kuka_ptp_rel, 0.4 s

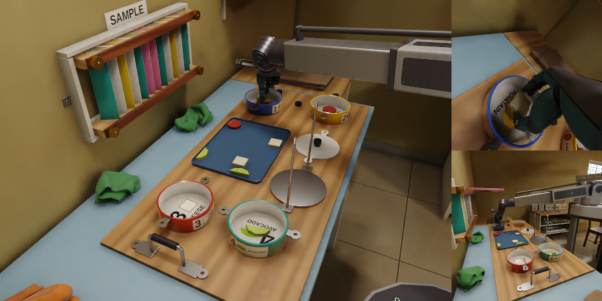R joints 43 80 281 -34 -62 68, 596 -623 64, 0 0 -100, -16 -99 0, 49, tips 15 14 122, 24 79 123, 7 79 123, -8 29 72, -18 31 65. Torso joints 694. Base. Camera 629 539 640, 8 -81 -58, -100 -8 -2

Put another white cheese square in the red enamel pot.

PTP_REL {A1 0.07, A2 0.21, A3 -3.1, A4 0.40, A5 0.43, A6 -1.13}
GRIP(48.8)
SET_middle({middle_x 0.0, middle_y 0.9, middle_z 0.0})
SET_ring({ring_x -0.4, ring_y 1.4, ring_z 4.5})
SET_little({little_x -0.5, little_y 1.0, little_z 3.4})
